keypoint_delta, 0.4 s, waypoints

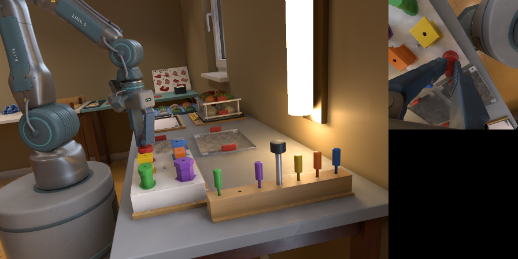R -177 224 757, 0 100 1, -74 0 68, 15. Base. Camera 336, -3 26 96, 99 11 0

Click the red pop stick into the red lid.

R500502501495500503502499497 B500500500
